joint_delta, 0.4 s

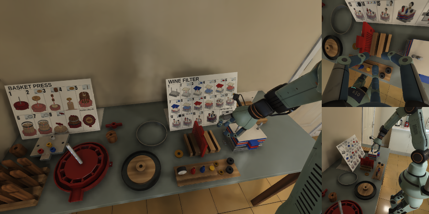R joints 34 17 116 44 47 46, 424 -149 1033, 31 34 -89, -29 -85 -43, 33, tips 0 -24 147, 21 12 146, -21 12 146. Torso joints 304. Base. Head -9 44. Camera 52 197 1561, 71 -11 -69, -15 -99 0

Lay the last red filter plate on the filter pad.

R312500407173528769501t500500500i499499500m500500500 B500500500
